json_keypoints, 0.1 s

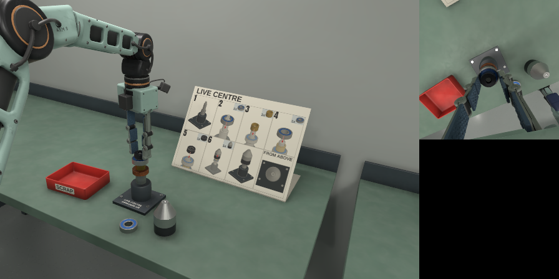R 607 176 170, 1 -1 -100, -19 -98 0, 41. Base. Camera -59 -362 582, 82 40 -41, 46 -89 5
{"arm": {"points": [606.8, 176.8, 289.8, 613.1, 206.1, 169.6, 601.7, 146.0, 169.9]}, "base": [0.0, 0.0, 0.000]}

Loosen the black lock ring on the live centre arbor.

{"arm": {"points": [607.3, 178.7, 289.7, 625.6, 202.1, 169.4, 589.2, 152.3, 170.0]}, "base": [0.0, -0.1, 0.000]}
